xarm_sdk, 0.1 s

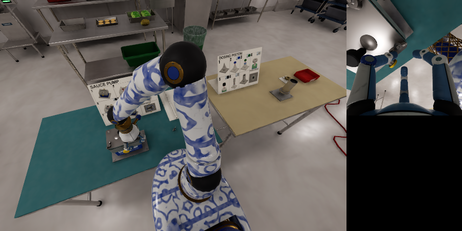R 344 223 170, 0 -1 -100, -95 -31 0, 40, tips 0 -25 145, 25 15 146, -26 15 146. Base. Head -20 54. Camera 8 126 809, 55 -20 -81, -34 -94 0
arm.set_servo_cartesian([343.5, 222.8, 170.0, -179.9, -0.4, -72.1])
arm.set_gripper_position(240)
arm.move_thumb(0.0, -25.1, 145.3)
arm.move_index(25.5, 14.5, 146.2)
arm.move_middle(-25.9, 14.8, 146.1)
base.move(0.0, 0.0, 0.0)
head.move(-20.1, 54.5)

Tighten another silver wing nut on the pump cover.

arm.set_servo_cartesian([362.9, 214.8, 169.7, -179.9, -0.3, -72.0])
arm.set_gripper_position(259)
arm.move_thumb(0.0, -30.1, 146.3)
arm.move_index(25.2, 14.1, 146.2)
arm.move_middle(-26.0, 14.8, 146.0)
base.move(0.3, -0.1, 0.0)
